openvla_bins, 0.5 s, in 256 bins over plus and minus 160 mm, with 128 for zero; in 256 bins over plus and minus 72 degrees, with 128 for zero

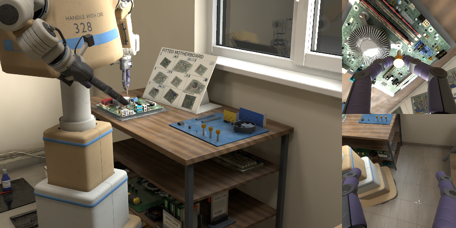R -168 -55 1113, 48 44 76, 71 32 -63, 126, tips 0 -74 146, 0 74 147. L -226 -138 2254, 1 95 31, 17 -31 94, 12, tips 0 14 145, 0 -14 146. Base. Camera 651, -1 -95 -30

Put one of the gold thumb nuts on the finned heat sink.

128 128 128 128 128 128 255 128 128 128 128 128 128 126 135 131 127 127 127 0 128 134 131 128 119 133 128 128 128
